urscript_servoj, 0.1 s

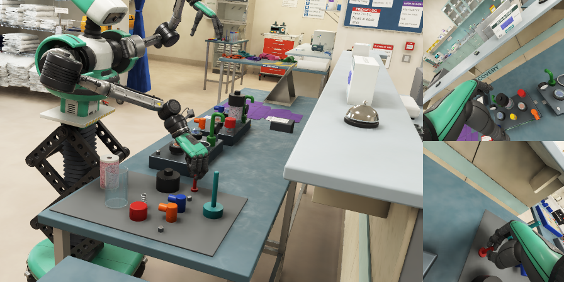R joints 110 63 -122 102 55 -53 72, 561 -325 57, 0 0 -100, 96 -29 0, 4, tips 15 36 124, 24 55 125, 6 55 125, -10 40 64, -22 40 58. L joints 117 60 -60 107 87 -108 44, 426 252 447, 0 0 -100, -100 0 0, 96, tips 15 12 123, 21 -106 124, 4 -106 125, -13 -107 122, -28 -104 102. Torso joints 273. Base. Camera 818 -1459 575, -18 93 -33, 97 21 8
servoj([1.9181, 1.0975, -2.1261, 1.7803, 0.9630, -0.9251, 1.2629]) # right
rq_move(244) # right
set_thumb([0.015, 0.036, 0.124]) # right
set_index([0.024, 0.055, 0.125]) # right
set_middle([0.006, 0.055, 0.125]) # right
set_ring([-0.010, 0.040, 0.064]) # right
set_little([-0.022, 0.040, 0.058]) # right
servoj([2.0479, 1.0514, -1.0472, 1.8617, 1.5228, -1.8911, 0.7665]) # left
rq_move(0) # left
set_thumb([0.015, 0.012, 0.123]) # left
set_index([0.021, -0.106, 0.124]) # left
set_middle([0.004, -0.106, 0.125]) # left
set_ring([-0.013, -0.107, 0.122]) # left
set_little([-0.028, -0.104, 0.102]) # left
set_torso([0.273])
set_base([0.000, 0.000, 0.0000])

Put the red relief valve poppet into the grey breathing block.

servoj([1.9407, 1.1098, -2.1109, 1.7940, 0.9875, -0.9520, 1.2375]) # right
rq_move(255) # right
set_thumb([0.016, 0.040, 0.123]) # right
set_index([0.023, 0.051, 0.124]) # right
set_middle([0.006, 0.052, 0.124]) # right
set_ring([-0.010, 0.040, 0.061]) # right
set_little([-0.021, 0.039, 0.057]) # right
set_base([0.000, 0.000, 0.0002])
